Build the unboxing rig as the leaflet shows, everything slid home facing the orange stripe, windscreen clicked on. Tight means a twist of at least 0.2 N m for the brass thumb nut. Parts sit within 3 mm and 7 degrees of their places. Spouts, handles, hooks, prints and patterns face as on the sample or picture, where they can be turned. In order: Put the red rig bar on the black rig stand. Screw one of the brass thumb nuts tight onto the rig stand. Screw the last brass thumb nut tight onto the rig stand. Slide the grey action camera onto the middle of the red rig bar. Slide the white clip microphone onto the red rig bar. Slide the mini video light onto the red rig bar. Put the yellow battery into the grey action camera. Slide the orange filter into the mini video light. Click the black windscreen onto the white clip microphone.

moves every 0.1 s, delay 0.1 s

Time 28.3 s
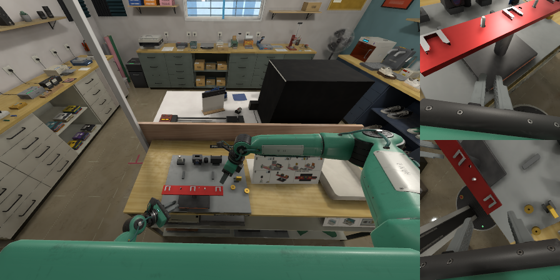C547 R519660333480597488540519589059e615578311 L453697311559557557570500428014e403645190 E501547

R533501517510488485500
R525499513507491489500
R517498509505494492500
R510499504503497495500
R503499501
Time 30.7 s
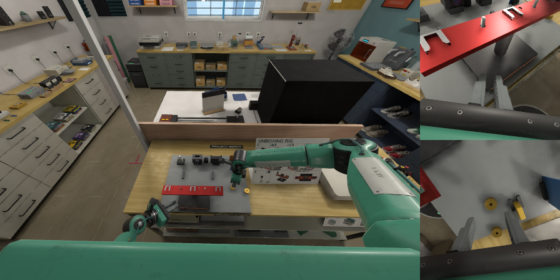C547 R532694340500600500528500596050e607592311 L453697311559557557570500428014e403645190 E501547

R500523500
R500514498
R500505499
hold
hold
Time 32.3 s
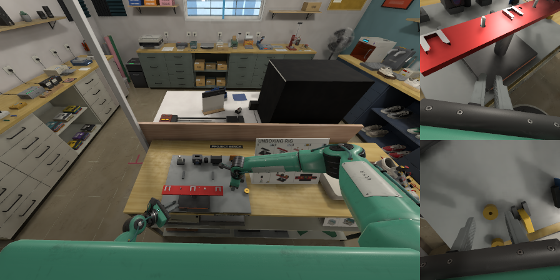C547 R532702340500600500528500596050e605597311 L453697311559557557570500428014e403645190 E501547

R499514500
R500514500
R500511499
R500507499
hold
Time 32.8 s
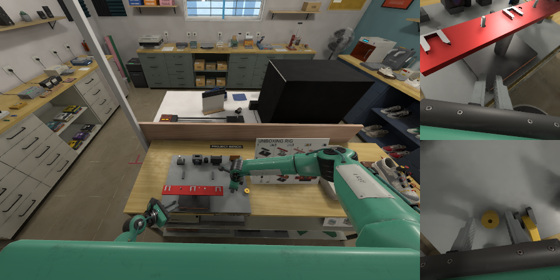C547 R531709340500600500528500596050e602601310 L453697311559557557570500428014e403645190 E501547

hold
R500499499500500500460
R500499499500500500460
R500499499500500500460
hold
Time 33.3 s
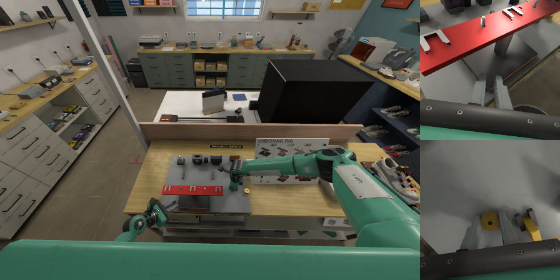C547 R531710340500600500528500596028e602601310 L453697311559557557570500428014e403645190 E501547

R500498499
R500494499
R499488500500499500500
R493481503500497500500
R486476507500496500500
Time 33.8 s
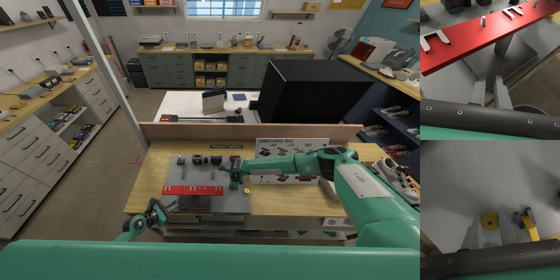C547 R530705341500600500526500597028e602599311 L453697311559557557570500428014e403645190 E501547

R477473512500493500500
R469470515500490500500
R465468511500488500500
R464467503500487500500e476483516
R465467494500486500500
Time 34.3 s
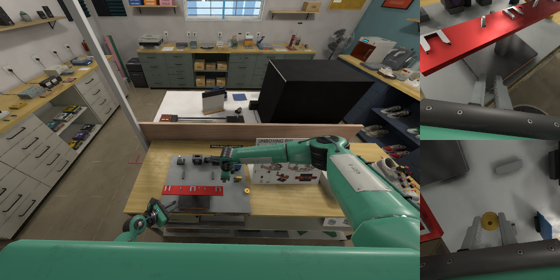C547 R514689346500600500507500600028e592591318 L453697311559557557570500428014e403645190 E501547

R466466487500485500500
R472468477500486500500
R478472470500487500500
R484484469500489501500
R488494471500492501500
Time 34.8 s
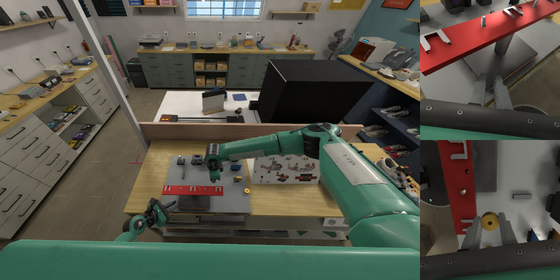C547 R499674335500600501481499598028e585585323 L453697311559557557570500428014e404645190 E501547

R492500478499494500500
R495501486499496500500
R498501493
hold
hold
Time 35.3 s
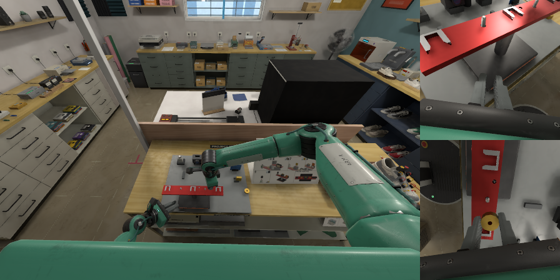C547 R496675328500600499475501597028e583586323 L453697311559557557570500428014e403645190 E501547

hold
hold
R499499499 L505503501
R496499498 L509508503e511507506
R493500497 L514512506
R490501497501500500500 L516514506
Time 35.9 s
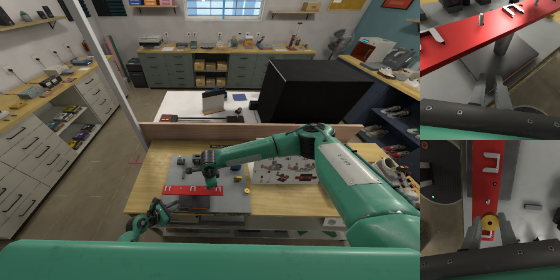C547 R494675327500600499475500597028e582586324 L456700313559557557570500428014e407647192 E501547

R489502497 L511513504
R490503496 L504510502
R493503496 L502508500
R496503497 L502507499
R499502499
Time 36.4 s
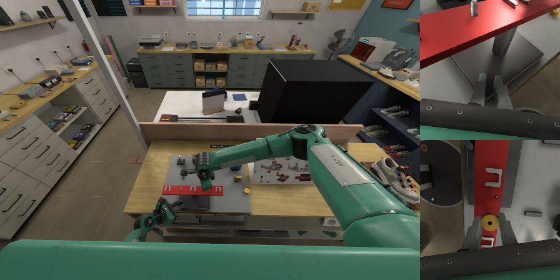C547 R490677326500600500475500597028e577588324 L460705315559556558570500429014e409649196 E501547

R501502500
hold
R500501500
R500501500 L500507498
R500501499
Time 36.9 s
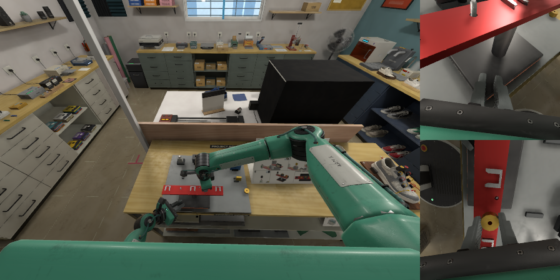C547 R490678327500600500475500597028e576589324 L460705315559556558570500429014e409649196 E501547

R500502499
R500503500
R500504500
R500504499
hold
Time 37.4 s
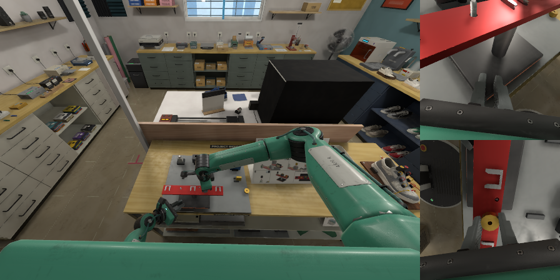C547 R490680327500600500475500597028e576590324 L460705315559556558570500429014e409649196 E501547

hold
R500500499500521500500
R500500499500542499500e503510496
R500500499500549499500
R500499499500549499500
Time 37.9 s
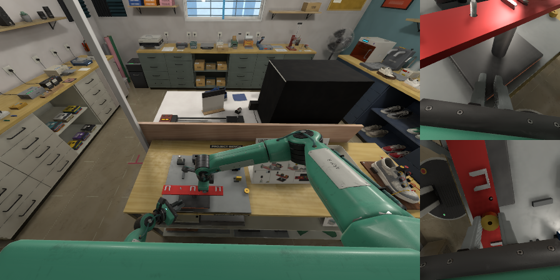C547 R490680327500600500525500597028e577594322 L460705315559556558570500429014e409649196 E501547

R500499499500549499500
R500499499500550499500
R500499499500550499500
R500499499500550499500
R500499499500550499500
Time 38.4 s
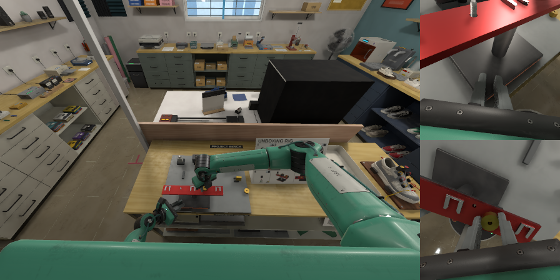C547 R490680327500600500593500536028e580603318 L459705315559556558570500429014e409649196 E501547

R500499499500549499500
R500499499500549499500e501514492
R500499499500549499500
R500499499499550499500
R500499499499550499500
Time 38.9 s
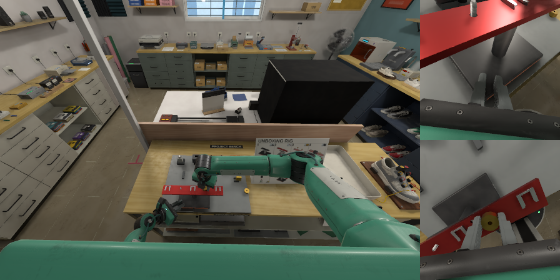C547 R490680327500600500584500446028e581612312 L460705315559556558570500429014e409649196 E501547

R500499499499549499500
R499499499499549499500
R499499499499549499500
R499499499499546500500
R499499499499529500500
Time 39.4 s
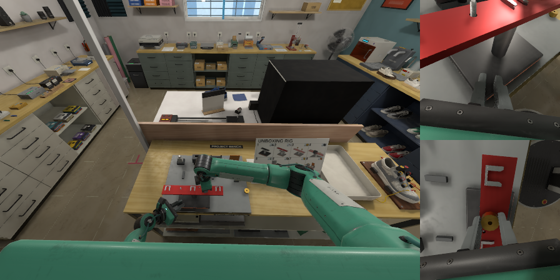C547 R490680327500600500507500400028e580623305 L459705315559556558570500429014e409649196 E501547

hold
hold
hold
R499499499500500500512
hold
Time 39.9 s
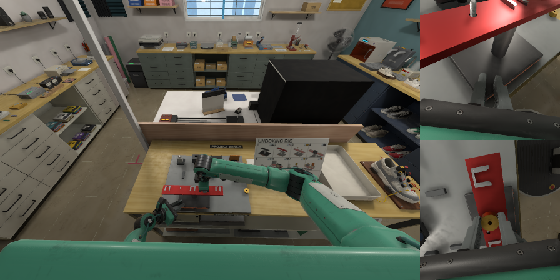C547 R490680327500600500499500400039e580624304 L459705315559556558570500429014e409649196 E501547

hold
hold
R501500500499487501500e502492506
R502500500499465501500
R501499500500451500500
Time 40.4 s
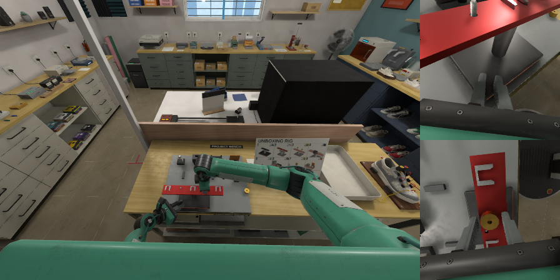C547 R490681327500600500523500403040e581621307 L460705315559556558570500429014e409649196 E501547

R500499499500446500500
R500499499500446501500
R500500499500446501500
R500500499500446501500e499478514
R500499500500446501500
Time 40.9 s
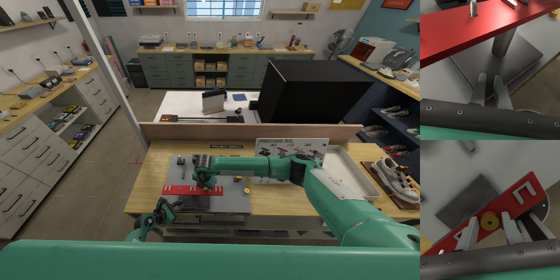C547 R490681327500600500595500470040e581610314 L460705315559556558570500429014e409649196 E501547

R500499500500446500500
R500499499500446500500
R501499500500446501500
R501499500500446501500
R500499499500446501500
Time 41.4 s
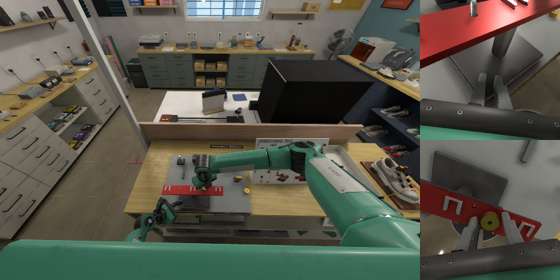C547 R490681327500600500575500567040e579600320 L460705315559556558570500429014e409649196 E501547

R500500499500445501500e494480510
R500500499500445500500
R500499500500446500500
R500499500500446501500
R500499499499446501500
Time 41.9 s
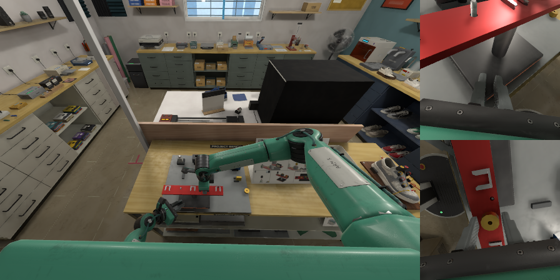C547 R490680327500600501480499598040e576590324 L460705315559556558570500429014e409649196 E501547

R500499499500446500500
R500500500500446501500
R500500500500446501500
R500499499500446500500
R500499499500446500500e491484505
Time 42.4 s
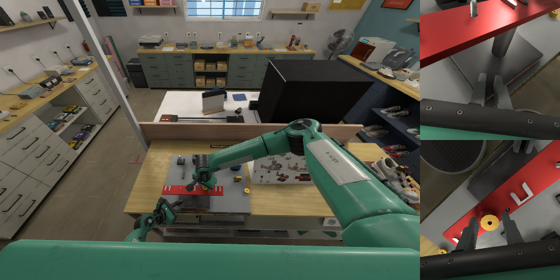C547 R490680327500600500405500532040e572582327 L460705315559556558570500429014e409649196 E501547

R500500499500446501500
R500499500500446501500
R501499499500446500500
R501499499500445500500
R500500499500446501500
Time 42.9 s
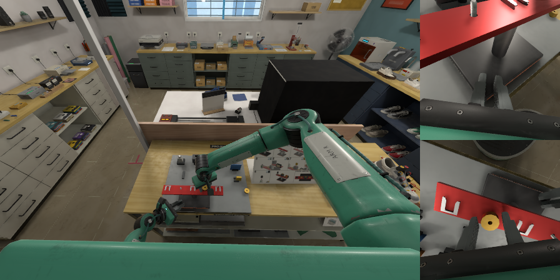C547 R490680326500600500424500435040e568575329 L460705315559556558570500429014e409649196 E501547

R500500500500458500500
R500499500500481500500
R500499500500495500500
hold
R501500499500500500460
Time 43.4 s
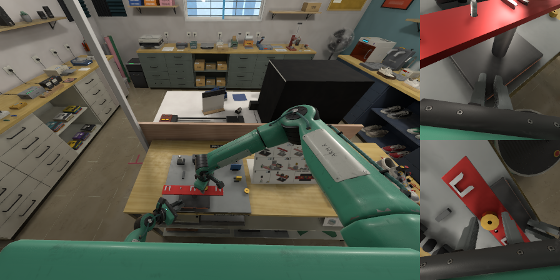C547 R490680327500600500454500411040e567573329 L460705315559556558570500429014e409649196 E501547

hold
hold
hold
R500500499500513500500
R500500499500535500500e502505499
R500500499500549500500
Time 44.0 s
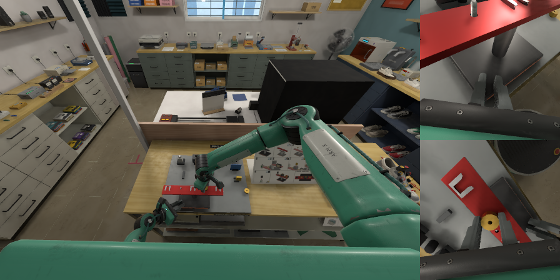C547 R490680327500600500441500419029e568574329 L460705315559556558570500429014e409649196 E501547

R500500499500553499500
R500500499500553499500
R500500499500553499500
R500500499500553499500
R500500499500554499500
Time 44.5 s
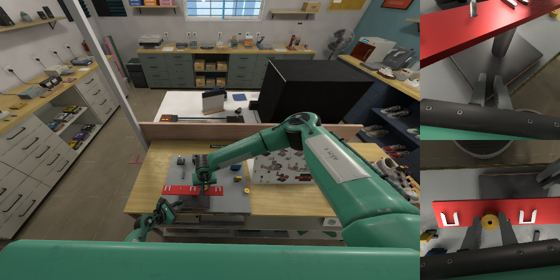C547 R490680327499600500400499507029e572581327 L460705315559556558570500429014e409649196 E501547

R500500499499554499500
R500500499499554499500
R500500499500554499500e504512496
R500500499500553499500
R500500499499554499500
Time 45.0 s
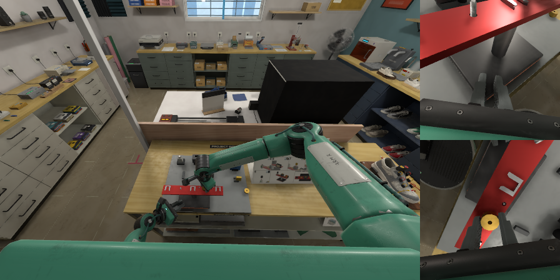C547 R490681327499600501455499589029e575588325 L460705315559556558570500429014e409649196 E501547

R500500499499554499500
R500500499499553499500
R500500499499553499500
R500500499499553499500
R500500499499554500500e504515493
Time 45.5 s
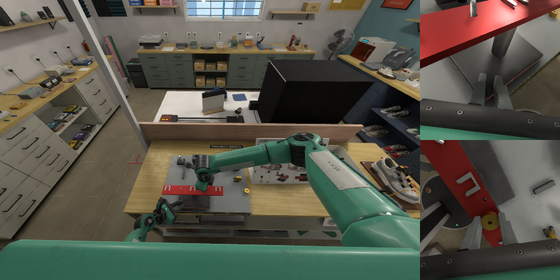C547 R490681327500600501553499585029e578598321 L460705315559556558570500429014e409649196 E501547

R500500499499554500500
R500500499499554500500
R500500499500554500500
R500500499500554500500
R500500499500553500500
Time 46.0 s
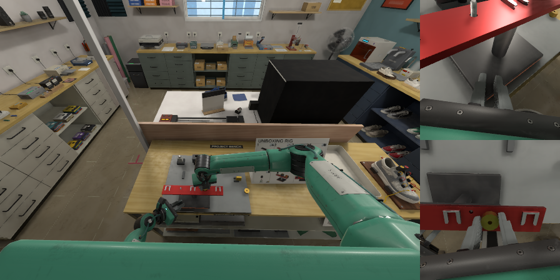C547 R490680327500600500600500498029e581607315 L460705315559556558570500429014e409649196 E501547

R500500499500553500500
R500500500499553500500e501517489
R500500500499554499500
R500500499500554499500
R501500499500554499500
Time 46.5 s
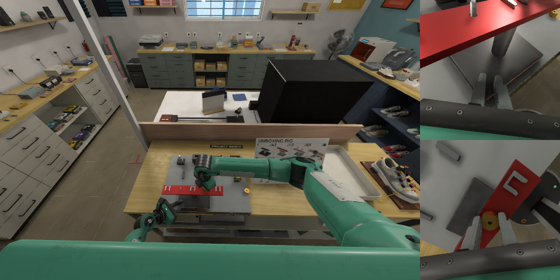C547 R490681327499600500550500413029e581618308 L460705315559556558570500429014e409649196 E501547

R501500499499541499500
R501500499499519499500
hold
hold
R501500499499500500511
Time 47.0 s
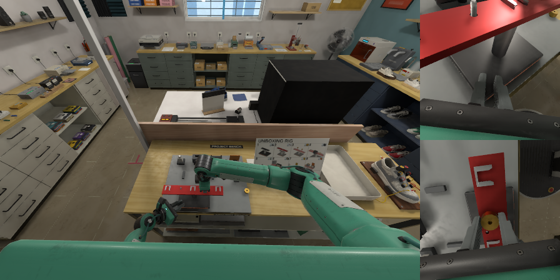C547 R490681327500600500504500400029e581622305 L460705315559556558570500429014e409649196 E501547

hold
R500499500
hold
R500499499500496499500
R500500499500477500500
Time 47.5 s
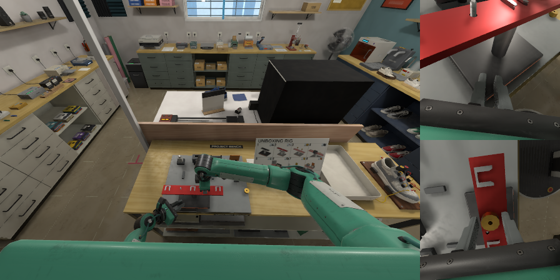C547 R490681327500600500505500400040e581622305 L460705315559556558570500429014e409649196 E501547

R500500500500456501500
R500500500500447500500e501477517
R500499499500446500500
R500499499500446501500
R500499499500446501500
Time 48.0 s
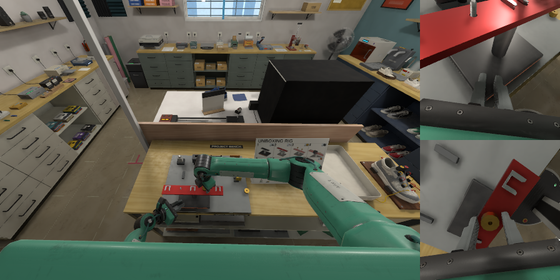C547 R490681327500600500579500439040e581612313 L460705315559556558570500429014e409649196 E501547

R500499500500447501500
R500499500500446501500
R501500499500446500500e496479512
R500500499500446500500
R500499500500446501500
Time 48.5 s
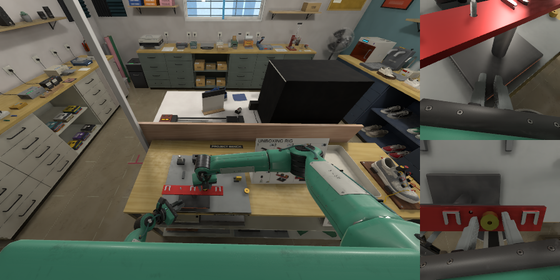C547 R490681327501600500593499537040e579601319 L460705315559556558570500429014e409649196 E501547

R500499500500446501500
R500499499500446501500
R500499499500446501500
R500499499500446500500
R500499500500446500500e492481508
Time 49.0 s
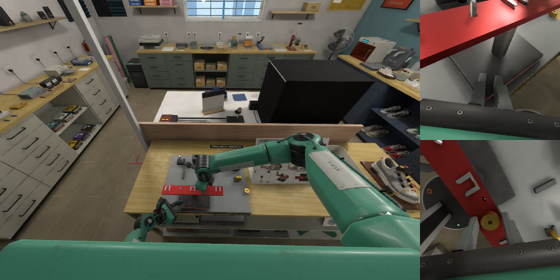C547 R490681327500600501516500599040e577592323 L460705315559556558570500429014e409649196 E501547

R500500500500445501500
R500500500500446501500
R500499499500446500500
R500499499500446500500
R500500499499446500500
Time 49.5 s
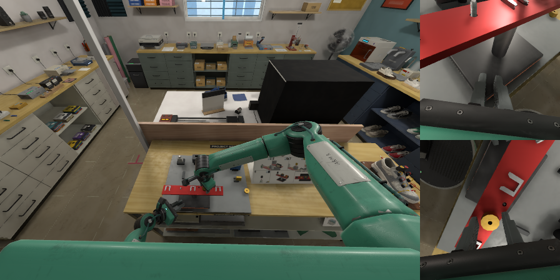C547 R490681327500600501423499563040e573584326 L460705315559556558570500429014e409649196 E501547

R500499500499446501500
R501499500500446501500e493485504
R501499499500446501500
R500500499500446500500
R500500499500446500500
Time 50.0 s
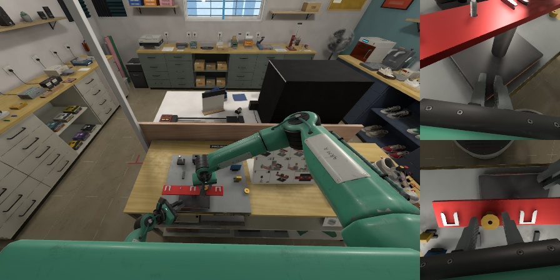C547 R490681327500600500406500466040e569577328 L460705315559556558570500429014e409649196 E501547

R500499500500446501500
R501499500500450501500
R500499499500468500500
R500500499
hold
